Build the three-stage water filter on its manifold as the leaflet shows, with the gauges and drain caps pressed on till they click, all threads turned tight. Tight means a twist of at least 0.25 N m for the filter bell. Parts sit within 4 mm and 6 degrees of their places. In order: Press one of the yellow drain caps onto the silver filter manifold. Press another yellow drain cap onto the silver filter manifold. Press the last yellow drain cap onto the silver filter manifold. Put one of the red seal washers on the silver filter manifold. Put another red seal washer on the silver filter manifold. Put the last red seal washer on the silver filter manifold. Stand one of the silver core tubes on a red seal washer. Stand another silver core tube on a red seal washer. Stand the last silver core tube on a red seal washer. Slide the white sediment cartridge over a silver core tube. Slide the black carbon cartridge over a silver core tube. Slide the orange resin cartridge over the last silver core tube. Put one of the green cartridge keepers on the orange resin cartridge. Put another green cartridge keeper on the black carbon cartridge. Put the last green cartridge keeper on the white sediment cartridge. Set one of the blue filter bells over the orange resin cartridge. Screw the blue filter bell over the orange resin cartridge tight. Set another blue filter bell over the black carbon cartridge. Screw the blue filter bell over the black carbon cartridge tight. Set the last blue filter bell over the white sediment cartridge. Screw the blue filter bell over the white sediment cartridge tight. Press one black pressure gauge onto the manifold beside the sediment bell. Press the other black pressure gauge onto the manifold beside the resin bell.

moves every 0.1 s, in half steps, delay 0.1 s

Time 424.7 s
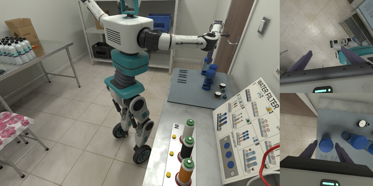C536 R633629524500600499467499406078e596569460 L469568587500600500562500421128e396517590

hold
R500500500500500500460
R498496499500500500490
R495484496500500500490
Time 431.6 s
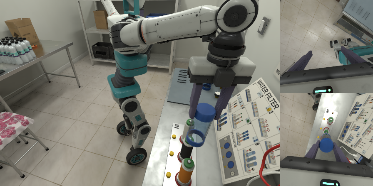C536 R545581326499600500600501494057e489534372 L497568584500600500536500407128e427516608

R466514438498476499500e516504494
R479520458498484499500
R490522478
R498514493
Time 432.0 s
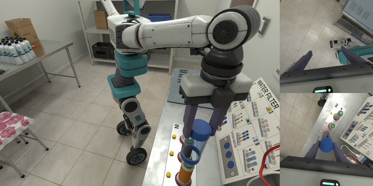C536 R538585314499600500600501510057e492535371 L497568584500600500536500407128e427516608

hold
hold
R498514499
R498530499
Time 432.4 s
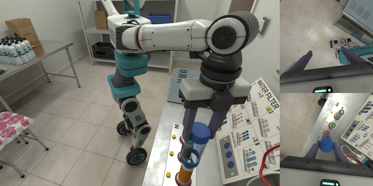C536 R538586314499600499600501509057e492535371 L497568584500600500536500407128e427516608

R499542502
R499550502
R498566499
R498580499
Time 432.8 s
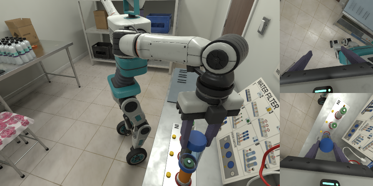C536 R538597314499600499600501509057e489539370 L497568584500600500536500407128e427516608

R500582500
R500572500
R498556499
R498540499
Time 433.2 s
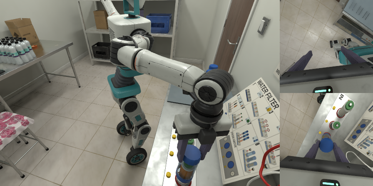C536 R538614314499600500600501509057e487545369 L497568584500600500536500407128e427516608

R500530500
R500524500
R500512500
hold
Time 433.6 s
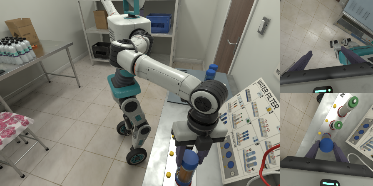C536 R537619314500600499600500509057e486548368 L497568584500600500536500407128e427516608

hold
R504502499
R508496500
R506494502
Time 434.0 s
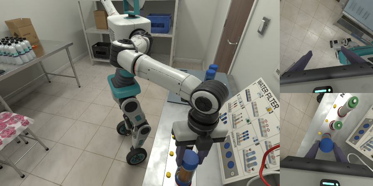C536 R538619314499600500600501509057e486547368 L497568584500600500536500407128e427516608

hold
R500504500
R501514498
R500512500
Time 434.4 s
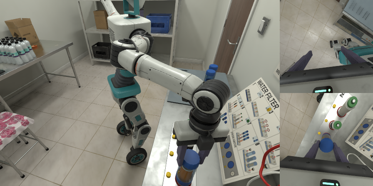C536 R538619314499600500600501509057e487547368 L497568584500600500536500407128e427516608

hold
hold
hold
hold
R502500501499542502500e505504497
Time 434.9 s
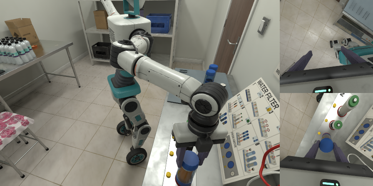C536 R538620314500600500600500509057e486548368 L497568584500600500536500407128e427516608

R504500501499586502500
R504500501499602502500
R504500501499602502500
R504500501498602501500
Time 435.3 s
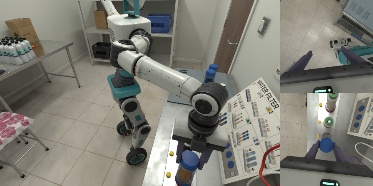C536 R538620314499600500592500460057e487547368 L497568584500600500536500407128e427516608

R504500501498602501500e504492501
R504500501498602499500
R504500501498602499500
R504500499498602499500
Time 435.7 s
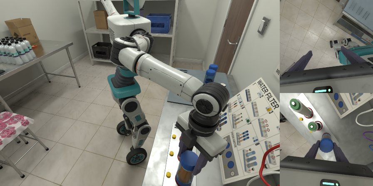C536 R538620314498600500538501407057e488545368 L497568584500600500536500407128e427516608

R504500499496604499500
R504500499496604499500e501490502
R504500499496602499500
R504500499496602501500
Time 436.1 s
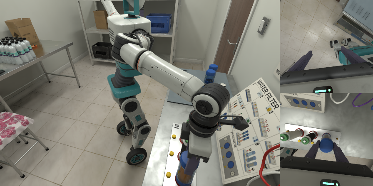C536 R538620314499600501454500411057e489542369 L497568584500600500536500407128e427516608

R504500499496602501500
R504500499496602501500
R505500497495604503500e507484504
R505500497495604503500
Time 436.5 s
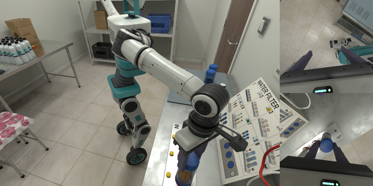C536 R538621314499600501409500460057e490539370 L497568584500600500536500407128e427516608

R502500499495602503500
R502500499497602503500
R502500499498602501500
R502500499498602501500e516484503
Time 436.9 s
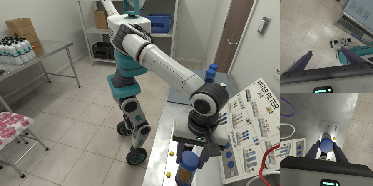C536 R538621314499600500406499535057e492536370 L497568584500600500536500407128e427516608

R502500499498602501500
R502500499498604501500
R502500499498602501500
R502500499498602499500e515484505
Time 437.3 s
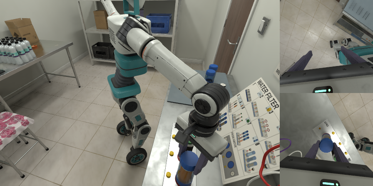C536 R538621314499600500458499591057e495532371 L497568584500600500536500407128e427516608

R502500499498594499514
R502500499498558501500
R502500499498520501500
hold
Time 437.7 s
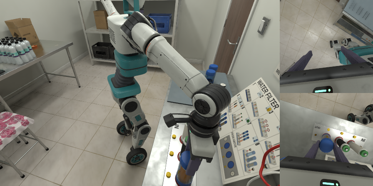C536 R538621314499600501520499598057e499529372 L497568584500600500536500407128e427516608

R500500500
R498500499498500499500
R498500499498492499500
R498500499500456500500
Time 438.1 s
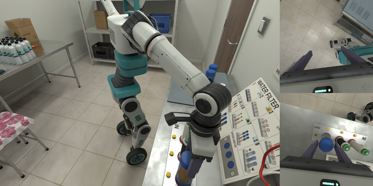C536 R539621314499600500521501598071e499529372 L497568584500600500536500407128e427516608

R500500500502416501500
R502500501502398501500e481522492
R502500501502394501500
R500500500501394502500
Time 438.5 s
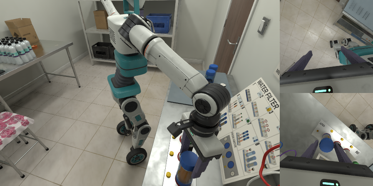C536 R539621314499600500469500595071e496531372 L497568584500600500536500407128e427516608

R498500499499396502500
R500500500500396500500e481520494
R500500500502396501500
R500500500502394501500
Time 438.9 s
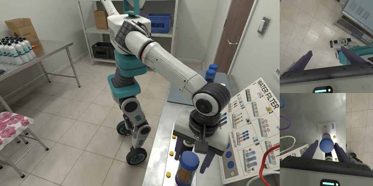C536 R538621314498600499410499544071e493535370 L497568584500600500536500407128e427516608

R500500500502394501500
R500500500502396501500
R500500500502396501500e490520497
R500500500502394501500
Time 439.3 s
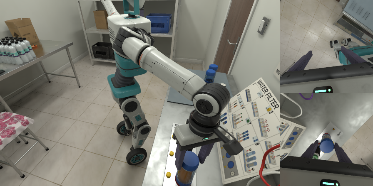C536 R538621314499600500406498466071e491539370 L497568584500600500536500407128e427516608

R500500500500394500500
R500500500500396500500
R500500500502396501500e495518496
R500502500502394501500
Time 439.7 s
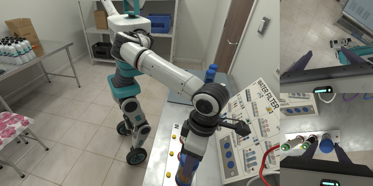C536 R538621314499600499459499409071e489542369 L497568584500600500536500407128e427516608

R500502500501394502500
R500500500501396502500
R500500500502396501500
R500500500502394501500e492516500
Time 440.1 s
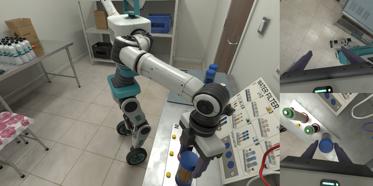C536 R538621314498600499537500407071e488545368 L497568584500600500536500407128e427516608

R500500500502394501500
R500500500502396501500
R500500500502396501500
R500500500502394501500e498510499
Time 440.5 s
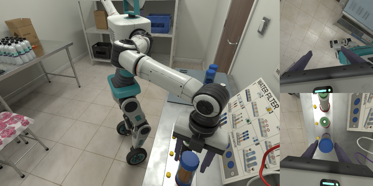C536 R538621314499600500592501462071e487548368 L497568584500600500536500407128e427516608

R500500500499402502460
R500500500499438502460
R500500500500476500460
R500500500500496500460
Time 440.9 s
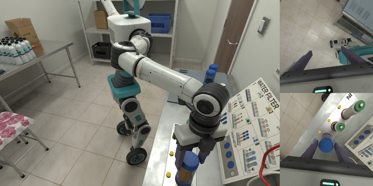C536 R538621314498600499596502527063e487549368 L497568584500600500536500407128e427516608

R502500501500500500490
R502500501500500500490
R504500501500500500490
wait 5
R504500501500546500500e502502499
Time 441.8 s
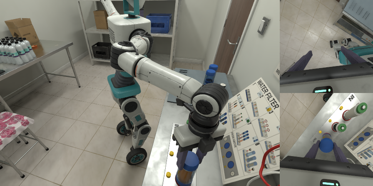C536 R538621314499600499596501529057e487549368 L497568584500600500536500407128e427516608

R504500501500590500500
R504500501498604499500
R504500501498606499500
R504500501498608499500e504490501
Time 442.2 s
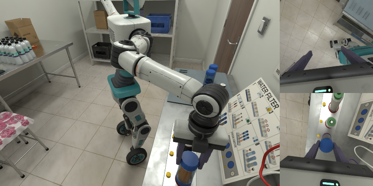C536 R538621314498600500595501468057e487548368 L497568584500600500536500407128e427516608

R504500501498608499500
R504500501496608499500
R504500501496608499500e499490502
R504500499496606499500
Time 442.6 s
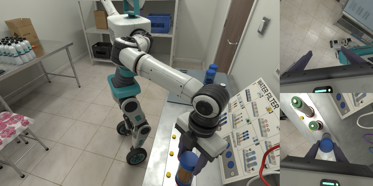C536 R538621314498600500542501409057e488545368 L497568584500600500536500407128e427516608

R504500499496606499500
R504500499496608499500
R504500499496608501500e501490502
R504500499494608500500
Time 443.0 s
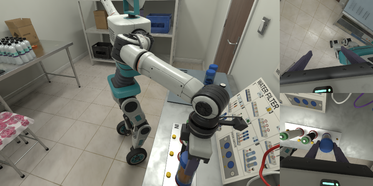C536 R538621314499600501455501411057e489543369 L497568584500600500536500407128e427516608

R504500499494608500500
R504500499494606500500
R505500497495606503500
R505500497495608503500e509482505
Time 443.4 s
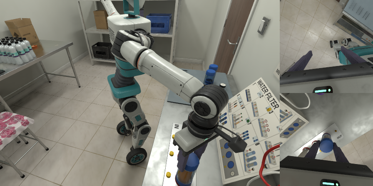C536 R538621314500600501408500460057e490541369 L497568584500600500536500407128e427516608

R502500499495608503500
R502500499495608503500
R502500499497608503500
R502500499497606503500e518482503
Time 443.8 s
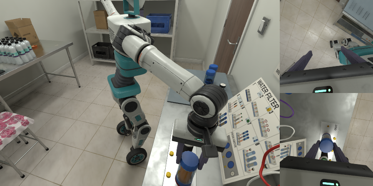C536 R538621314500600501408500539057e491537370 L497568584500600500536500407128e427516608

R502500499497606503500
R502500499497608503500
R502500499497608503500
R502500499497608503500e522482504
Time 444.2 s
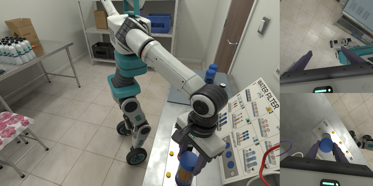C536 R538622314500600500464500593057e494533371 L497568584500600500536500407128e427516608

R502500499498600501515
R502500499499562502500
R502500499499522502500
hold
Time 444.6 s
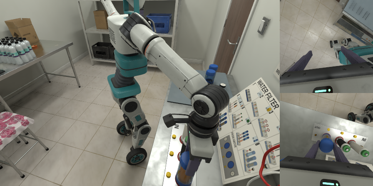C536 R538622314499600500520500598057e498530372 L497568584500600500536500407128e427516608

R500500500
hold
R498498499499494502500
R500500500500456500500
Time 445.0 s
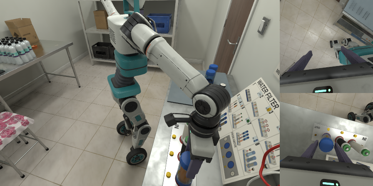C536 R538621314498600500519501598072e498530372 L497568584500600500536500407128e427516608

R500500500500416500500
R500500500502398501500
R500500500502396501500e481522492
R500502500502396501500
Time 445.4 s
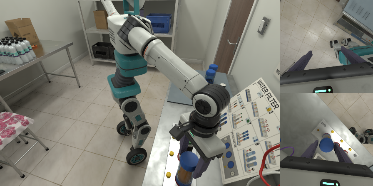C536 R538621314499600500459500591072e496532371 L497568584500600500536500407128e427516608

R498500499500394500500
R500500500500394500500
R500500500501396502500e489520497
R502500501501396502500
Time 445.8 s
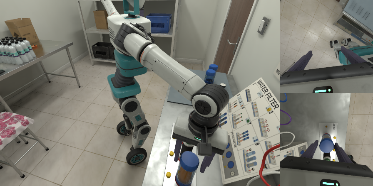C536 R538622314498600499403499525072e492537370 L497568584500600500536500407128e427516608

R500500500502394501500
R498500499502394501500
R500500500502396501500
R502500501502396501500e490520497
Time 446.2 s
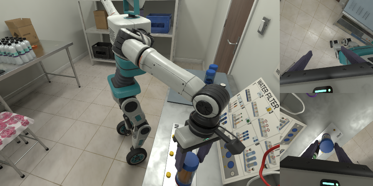C536 R538621314498600500410498457072e490539369 L497568584500600500536500407128e427516608

R502500501502394501500
R500500500502394501500
R500500500502396501500
R498500499502396501500
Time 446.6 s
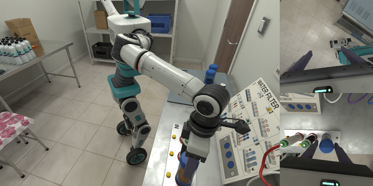C536 R539621314498600500478499402072e489543369 L497568584500600500536500407128e427516608

R500502500502394501500e492520498
R500500500500394500500
R500500500502396501500
R500500500502396501500
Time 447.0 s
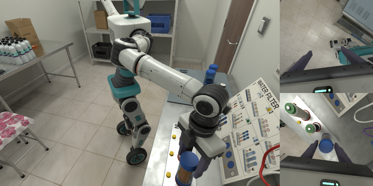C536 R538621314499600499555500416072e487546368 L497568584500600500536500407128e427516608

R502500501502394501500
R500500500502394501500
R500500500502396501500e496516499
R500500500501396502500
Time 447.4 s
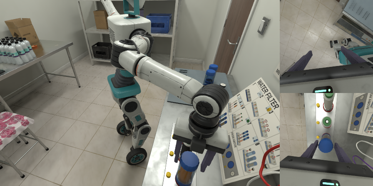C536 R538622314499600500596501472072e487548368 L497568584500600500536500407128e427516608

R500500500499402502460
R500500500500438500460
R498500499500476500460
hold
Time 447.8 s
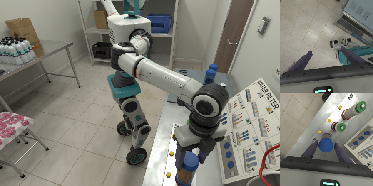C536 R538621314499600499596501529070e487550368 L497568584500600500536500407128e427516608

R500500500500500500460
R502500501500500500490
R502500501500500500490
R502500501500500500490
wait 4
R504500501500544500500
R504500501500590500500e504494501
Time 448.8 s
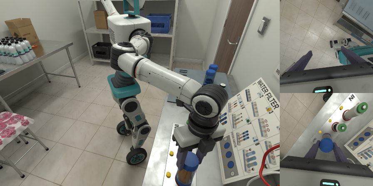C536 R538621314499600499596501529057e486550368 L497568584500600500536500407128e427516608

R504502501498606499500
R504502501498606499500
R504502501498606499500e502494501
R504502501498608499500
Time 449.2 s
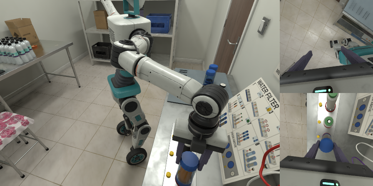C536 R538622314498600500591501458057e487548368 L497568584500600500536500407128e427516608

R504502501498608499500
R504502501496606499500
R504502499496606499500e499494502
R504500499496608499500
